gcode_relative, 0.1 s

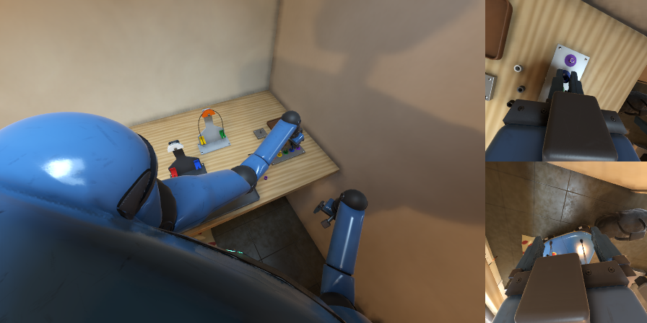R 490 -148 772, 5 1 -100, -17 -99 -2, 94. L 729 128 859, 36 -15 -92, -37 -93 0, 15. Camera 92 38 1545, 49 30 -82, 53 -85 0

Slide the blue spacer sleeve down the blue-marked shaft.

T2 G91 G1 X0.2 Y0.0 Z-2.4 A0.0 B0.0 C0.0 S0.0
